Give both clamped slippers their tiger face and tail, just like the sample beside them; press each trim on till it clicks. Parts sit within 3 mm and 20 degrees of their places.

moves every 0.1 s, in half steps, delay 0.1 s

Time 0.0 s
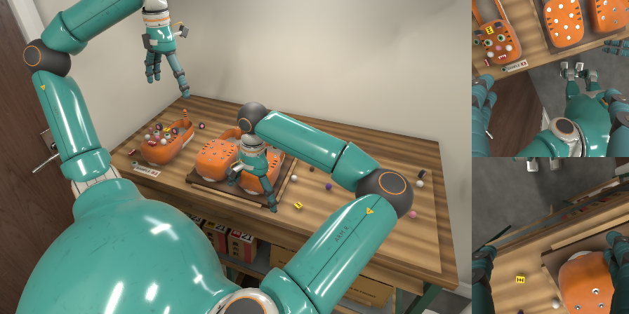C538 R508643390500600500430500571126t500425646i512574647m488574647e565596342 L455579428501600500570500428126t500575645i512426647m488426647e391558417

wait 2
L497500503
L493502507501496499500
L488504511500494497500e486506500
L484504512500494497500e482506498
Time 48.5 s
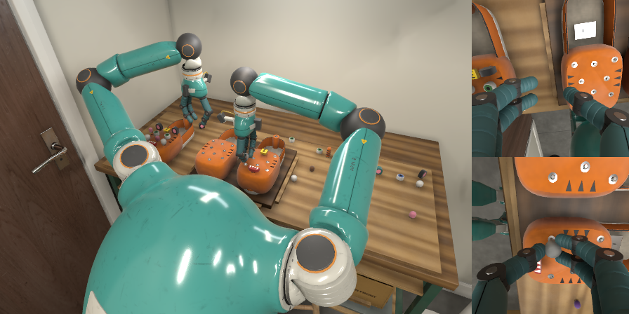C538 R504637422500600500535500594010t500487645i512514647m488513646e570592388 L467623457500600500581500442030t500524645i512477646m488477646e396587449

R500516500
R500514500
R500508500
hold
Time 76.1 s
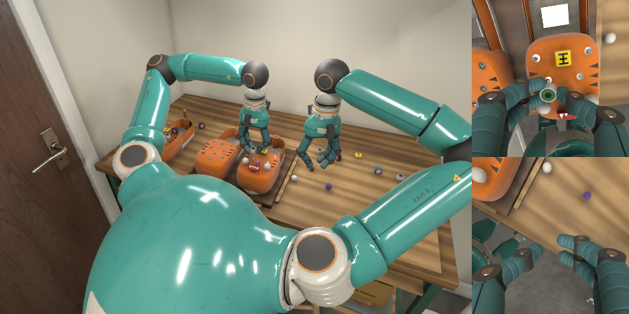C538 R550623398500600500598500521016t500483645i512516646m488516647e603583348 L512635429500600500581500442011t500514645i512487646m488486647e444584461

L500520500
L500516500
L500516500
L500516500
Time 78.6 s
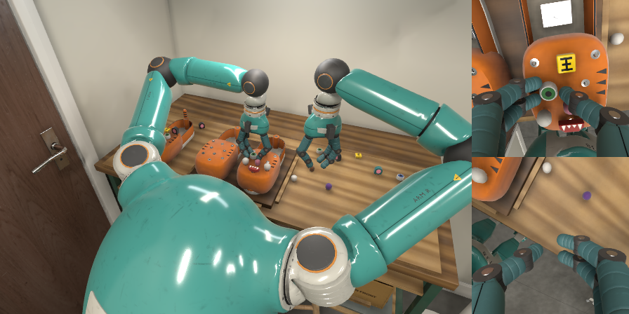C538 R550623398500600500598500521016t500483645i512516646m488516647e603582348 L512637430500600500581500442020t500519646i512482647m488481647e444585462

L469478549500510500500
L456494570500514500500
L447508584500518500500t500501500i500499500
L444516589501518501500e424518498
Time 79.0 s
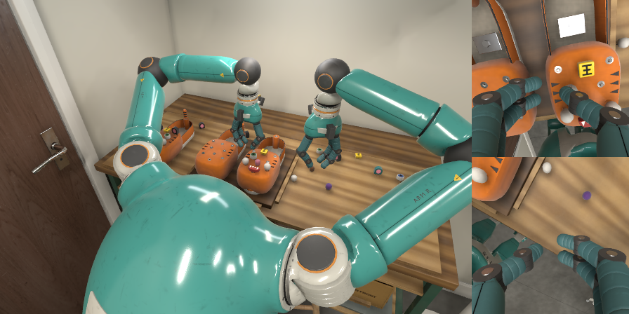C538 R550623398500600500598500521016t500483645i512516646m488516647e603583348 L504634441500600500576500435021t500519646i512482647m488481647e431588462

L444516589501518501500
L444516589500518500500
L444518589500518500500
L444518589501518501500
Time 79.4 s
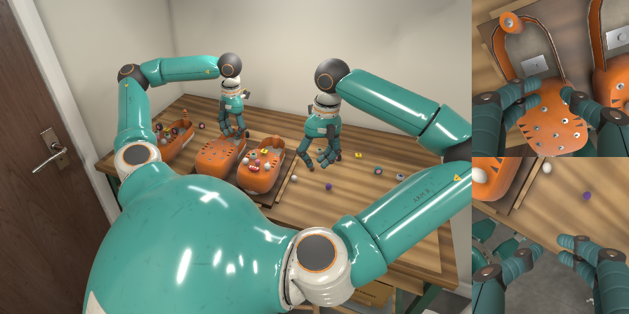C538 R550623398500600500598500521016t500483645i512516646m488516647e603583348 L492638461500600499567499426022t500520646i512481647m488481647e416592460

L444518589501518501500
L444520589503520500500
L446522588501520499500e468508489
L446522588500518500500e478502491
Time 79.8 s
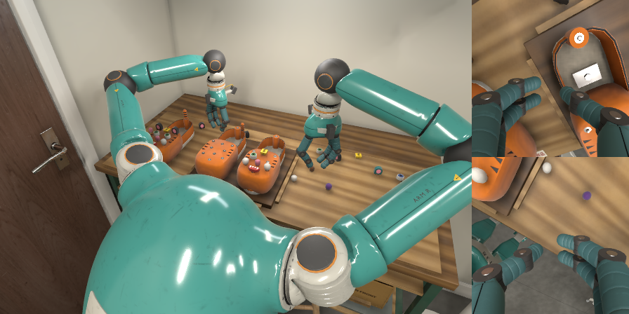C538 R550623398500600500598500521016t500483645i512516646m488516647e603582348 L479642480500600500555500417022t500520646i512481647m488481647e408594458

L446524588501518501500
L446524588501518501500
L447524584501518501500
L456520573503516500500
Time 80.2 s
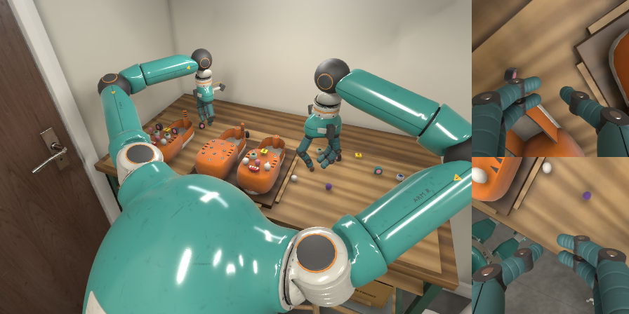C538 R550623398500600500598500521016t500483645i512516646m488516647e603582348 L467647499500600499544500410022t500520646i512481647m488481647e406596458

L465516556501512499500
L481508529500506500500
hold
L500500500
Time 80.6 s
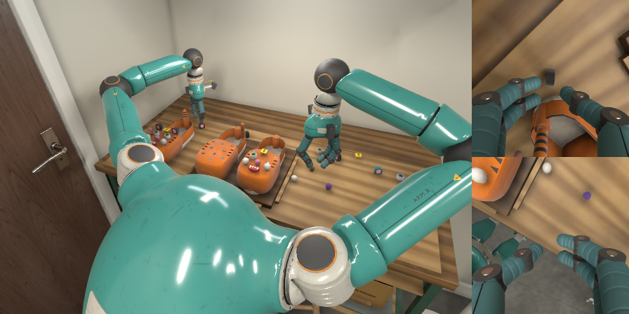C538 R550623398500600500598500521016t500483645i512516646m488516647e603582348 L461650509500600500538500407022t500520646i512481647m488481647e406598458

hold
L500502500
L506514500500504500500
L507526499500506500500
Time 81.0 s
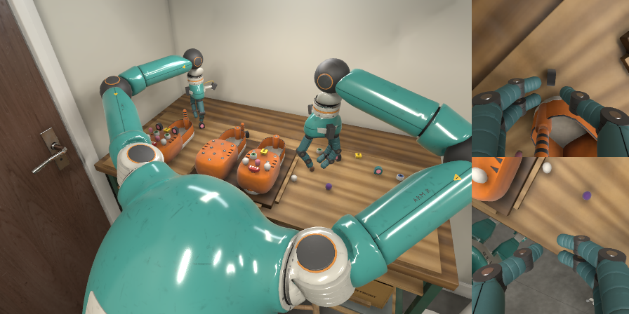C538 R550623398500600500598500521016t500483645i512516646m488516647e603582348 L461651509500600500537500407022t500520646i512481647m488481647e406598458

L506530500
L501526501
L500524500
L501524499t500495500i500505500m500505500
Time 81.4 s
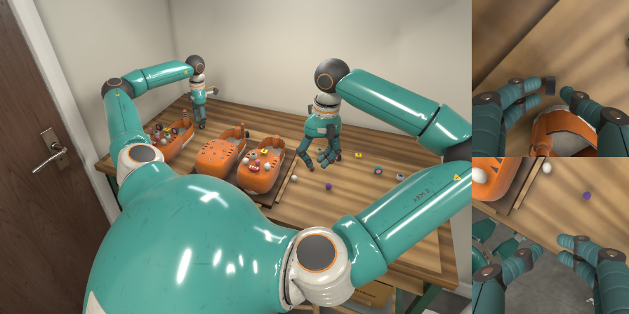C538 R550623398500600500598500521016t500483645i512516646m488516647e603582348 L462657509500600500535500406022t500520646i512481647m488481647e406600459

L500518500m500506500
L500510500t500495500i500505500
Lt500495500i500506500m500506500
Lt500495500i500505500m500506500
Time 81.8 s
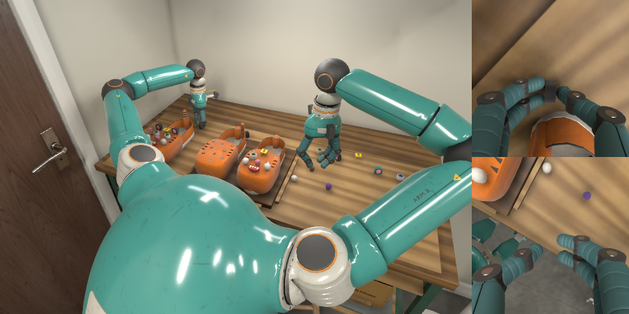C538 R550623398500600500598500521016t500483645i512516646m488516647e603582348 L462660509500600500535500406011t500515646i512486647m488487647e406601459

L500500500t500497500i500506500m500506500
Lt500495498i500504498m500504498
Lt500486493i500510495m500510495
Lt500478488i500516492m500516491
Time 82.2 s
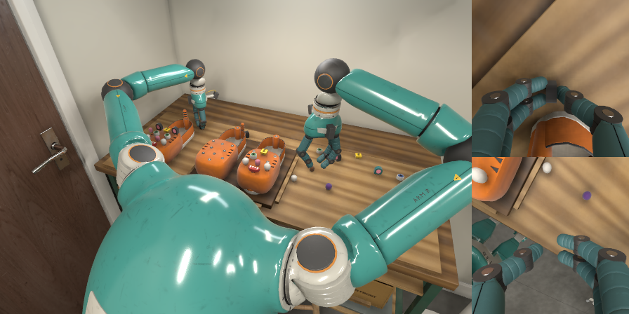C538 R550623398500600500598500521016t500483645i512516646m488516647e603582348 L462660509500600500535500406008t500514646i512488647m488489647e406601459

L501496499t500477487i500517492m500518491
L502476493500502500500t500477488i500518492
L505454485500508500500
L511442462500518500500t500478489
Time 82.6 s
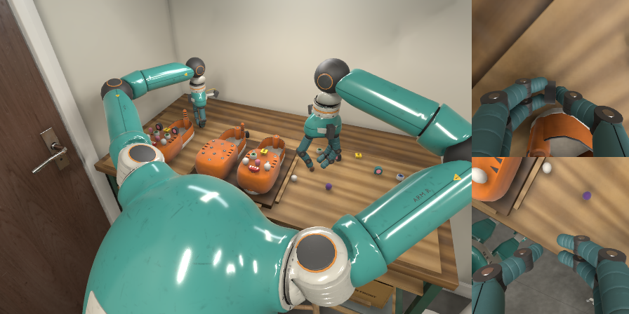C538 R550623398500600500598500521016t500483645i512516646m488516647e603582348 L462655507500600500533500405006t500512645i512489646m488489647e406599458

L517442437500526500500
L522450421500532500500
L523460414500536500500
L525464413500536500500
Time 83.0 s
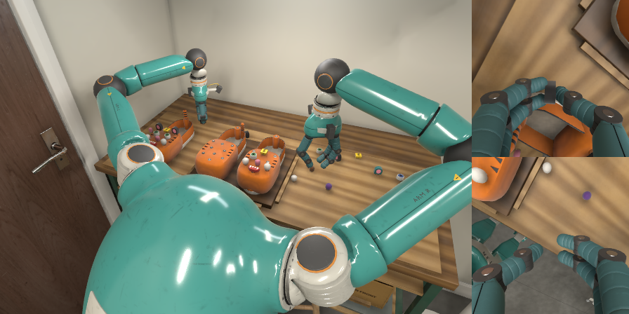C538 R550623398500600500598500521016t500483645i512516646m488516647e603582348 L467644491500600501510501400006t500512645i512489646m488489647e402595455

L523464411497536500500e493480490
L523464411497538500500
L525464413497538500500
L525466413497536500500
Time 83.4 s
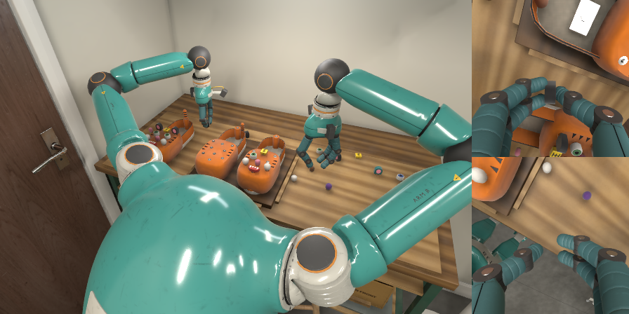C538 R550623398500600500598500521016t500483645i512516646m488516647e603583348 L472636472500600501482501402006t500512645i512489646m488489647e401592454

L524468416500534500500
L520472428500530500500
L514478445497524500500
L508488470497512500500
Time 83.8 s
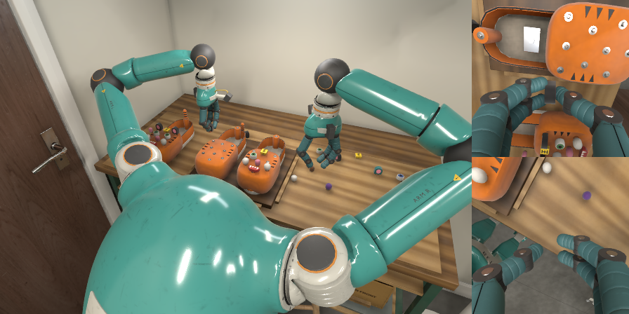C538 R550623398500600500598500521016t500483645i512516646m488516647e603583348 L477630456500600501460501408006t500512645i512489646m488489647e404590455

hold
hold
hold
L506510497500502500500
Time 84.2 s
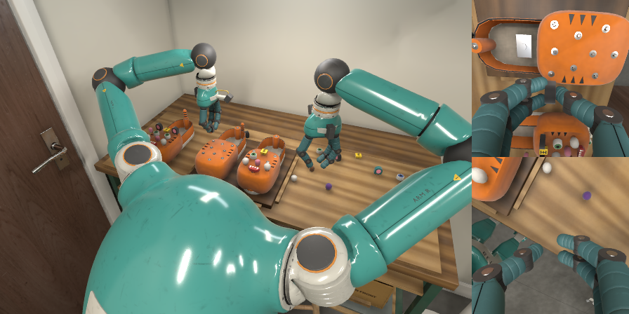C538 R550623398500600500598500521016t500483645i512516646m488516647e603583348 L477629455500600500459500409006t500512645i512489646m488489647e404590455

L511522495500504500500
L507528496500504500500
L501528499
L500522500
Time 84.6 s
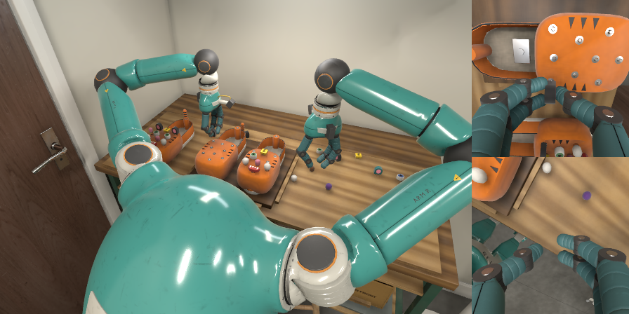C538 R550623398500600500598500521016t500483645i512516646m488516647e603583348 L478635454500600500457500410006t500512645i512489646m488489647e405591456

L499516501
L500514500
L500514500
L500518500
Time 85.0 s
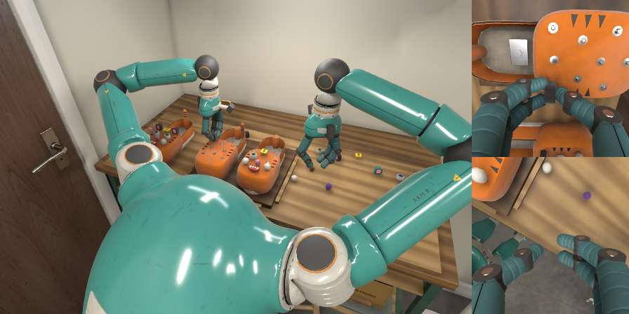C538 R550623398500600500598500521016t500483645i512516646m488516647e603583348 L478638455500600500457500410006t500512645i512489646m488490646e404592456

L500526500
hold
hold
L499508501
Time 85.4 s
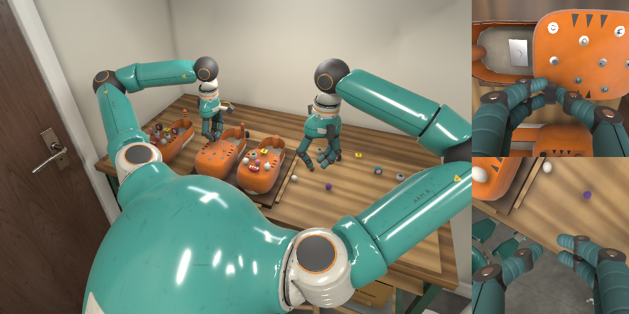C538 R550623398500600500598500521016t500483645i512516646m488516647e603583348 L478638454501600501457501410006t500512645i512489646m488490646e404592456

L499494501e501494499
L500494500e501492499
hold
hold
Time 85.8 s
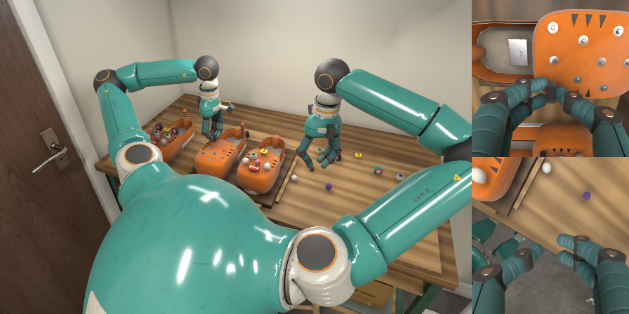C538 R550623398500600500598500521016t500483645i512516646m488516647e603582348 L478638454500600500457500410006t500512645i512489646m488489646e404591455

hold
Lt500483491i500513494m500514494
L500498500t500494497i500505498m500505498
L500500500t500501500i500499500m500499500
Lt500502500i500498500m500498500
Lt500503500i500497500m500497500
Li500497500m500497500
hold
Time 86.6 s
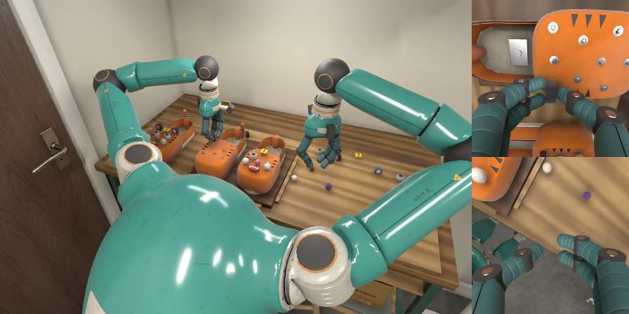C538 R550623398500600500598500521016t500483645i512516646m488516647e603582348 L478638455500600500457500410014t500516645i512485647m488486647e404591455

L500498500m500498500
L500488500t500501500m500498500
L503474503
L510460516500498500500
L518458533500496500500
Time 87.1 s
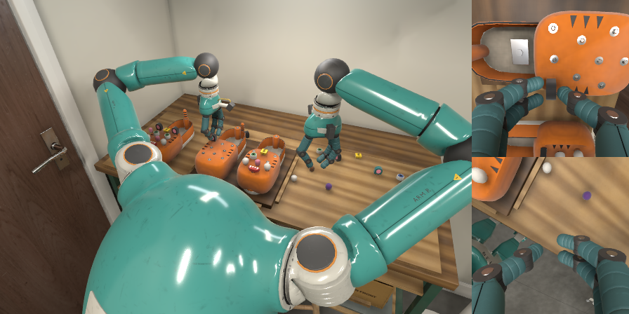C538 R550623398500600500598500521016t500483645i512516646m488516647e603582348 L479634455500600500457500410016t500517645i512484647m488484647e406590456

L531482559500494500500
L544512577500492500500
L549530586500490500500e552514522
L548536587501490501500e552512520
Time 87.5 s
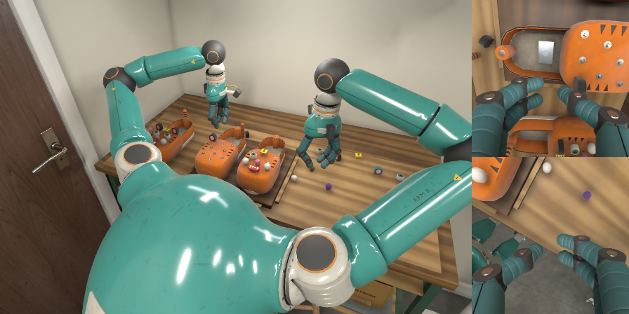C538 R550623398500600500598500521016t500483645i512516646m488516647e603582348 L486632469500600499461500408016t500517645i512484647m488484647e415592460

L546538586503490500500e558516520
L546540583501490499500e559520518
L545546582501492499500e559520515
L545548579503492500500
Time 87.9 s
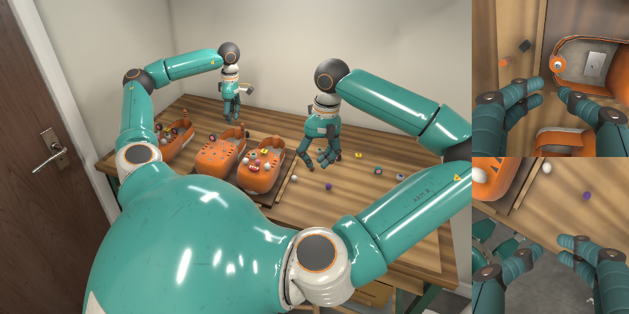C538 R550623398500600500598500521016t500483645i512516646m488516647e603583348 L496640487500600499469499405016t500517645i512484647m488484647e428596464

L537542564503494500500
L527536549501494499500
L515520527
L504506510
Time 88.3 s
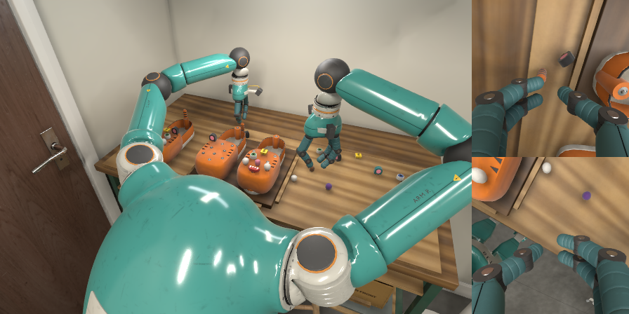C538 R550623398500600500598500521016t500483645i512516646m488516647e603583348 L503649500500600499473499404016t500517645i512484647m488484647e437600466

hold
hold
L501510499
L503520500
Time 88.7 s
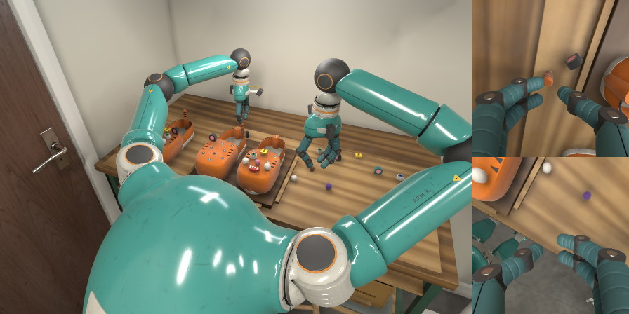C538 R550623398500600500598500521016t500483645i512516646m488516647e603583348 L503649501500600500473500404016t500517645i512484647m488484647e437600466

L503528500
L500532500
L500538500
L500538500t500496500i500505500m500504500
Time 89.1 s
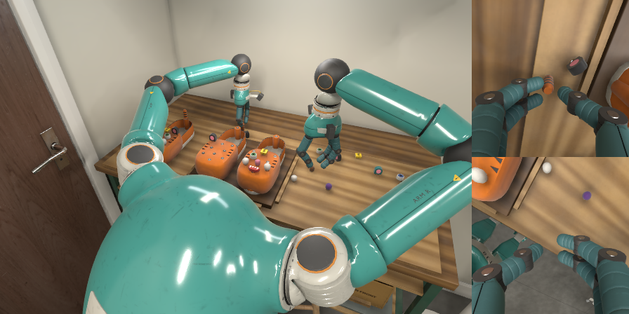C538 R550623398500600500598500521016t500483645i512516646m488516647e603583348 L504655501500600500473500404016t500517645i512484647m488484647e437603467

L500528500t500495500m500505500
L500514500t500495500i500505500m500505500
Lt500495500i500506500m500505500
Lt500495500i500506500m500505500
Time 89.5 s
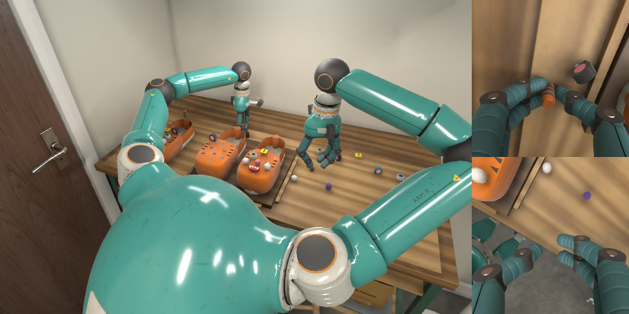C538 R550623398500600500598500521016t500483645i512516646m488516647e603583348 L504660501500600500473500404008t500513646i512488647m488488647e437605467

Lt500499499i500501499m500501499
Lt500495498i500503498m500504498
Lt500491495i500506496m500506496
Lt500489495i500508497m500508497
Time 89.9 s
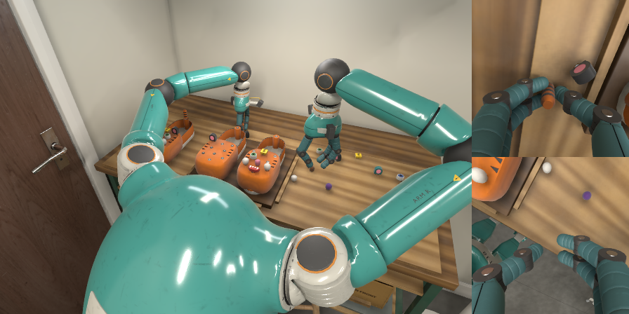C538 R550623398500600500598500521016t500483645i512516646m488516647e603583348 L504660501500600500473500404006t500512646i512490647m488489647e437605467

Li500508497
hold
L500496500i500508497
L497474491500504500500
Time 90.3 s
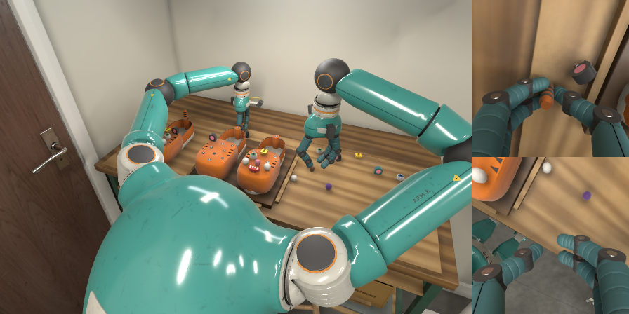C538 R550623398500600500598500521016t500483645i512516646m488516647e603583348 L504660501500600500473500404004t500511645i512490646m488490646e437605467

L495450480500508500500
L488434462500514500500
L483426442500520500500
L479424432500522500500
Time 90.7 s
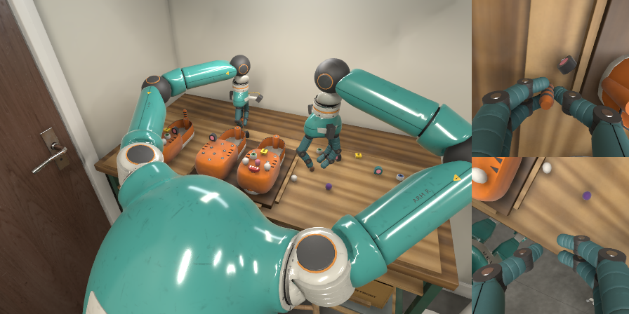C538 R550623398500600500598500521016t500483645i512516646m488516647e603583348 L502649494501600500466501406003t500511645i512490646m488490646e432599465

L480426433499522501500
L484440443499520501500
L488456456499516501500e486474491
L493476476
